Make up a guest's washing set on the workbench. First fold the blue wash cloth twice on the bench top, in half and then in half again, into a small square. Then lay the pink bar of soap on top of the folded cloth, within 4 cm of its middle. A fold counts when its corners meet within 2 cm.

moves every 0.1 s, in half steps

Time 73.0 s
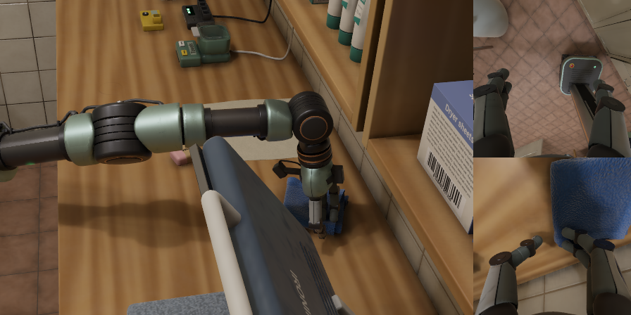C537 R546719489521598495534497594030t500476645i512523646m488523647e455670490 L297723634500600500583500444126t500575645i512426647m488426647e225649605

hold
R498500498
R496500494
R496500492
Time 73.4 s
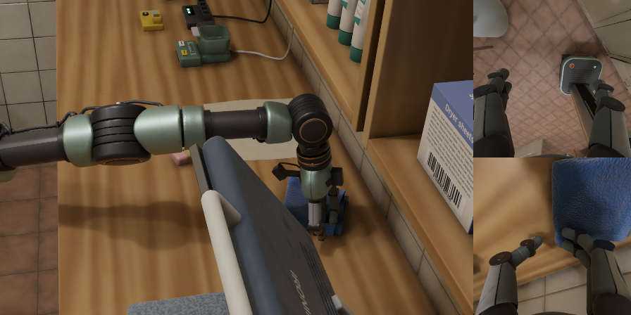C537 R546720489521598495534497594030t500476645i512523646m488523647e454670489 L297723634500600500583500444126t500575645i512426647m488426647e225649605

R496498490
R496496490
hold
R496498496
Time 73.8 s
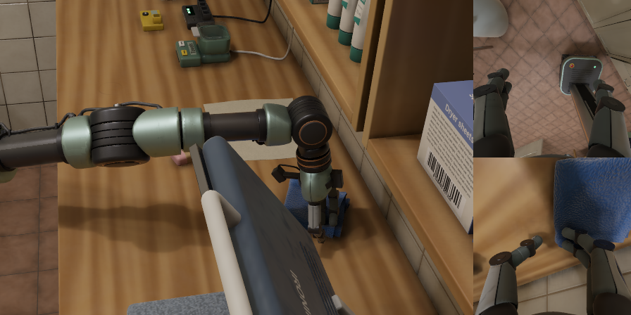C537 R545720488521598496534497594030t500476645i512523646m488523647e454670487 L297723634500600500583500444126t500575645i512426647m488426647e225649605

hold
hold
R498486500t500495501i500504501m500504500
R498476500500498500500t500487500i500514500m500513500
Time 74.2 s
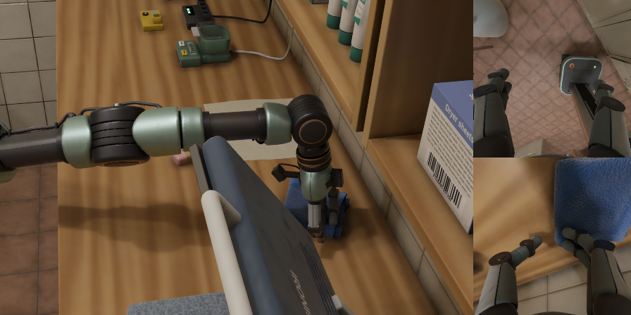C537 R545718487521598496534497594034t500474645i512525647m488525647e454670487 L297723634500600500583500444126t500575645i512426647m488426647e225649605

R498474500498494500500i500515500
R496476502498488500500i500509500
R496478506496474500500
R496480510494460500500
